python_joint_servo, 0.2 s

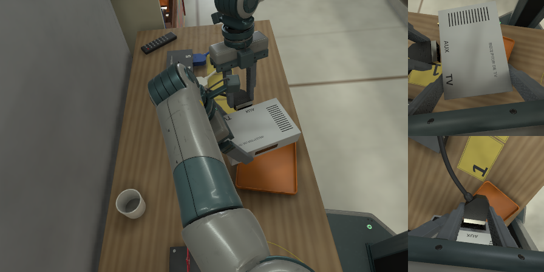R joints 116 54 -114 108 -68 79 -70, 549 -296 171, -8 15 -99, -88 -47 -1, 47. L joints 94 -4 -91 63 -59 89 -86, 555 -177 161, -41 -22 -88, -46 89 0, 121. Torso joints 683. Camera 552 171 712, 13 -53 -84, -99 -12 -7
right.servo_j([2.019, 0.946, -1.996, 1.890, -1.186, 1.372, -1.213])
right.gripper.move(0.047)
left.servo_j([1.636, -0.067, -1.580, 1.103, -1.026, 1.546, -1.494])
left.gripper.move(0.121)
torso.move(0.683)

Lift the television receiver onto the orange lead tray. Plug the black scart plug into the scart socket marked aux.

right.servo_j([2.031, 0.933, -2.002, 1.926, -1.220, 1.369, -1.160])
right.gripper.move(0.037)
left.servo_j([1.634, -0.067, -1.578, 1.097, -1.021, 1.549, -1.498])
left.gripper.move(0.111)
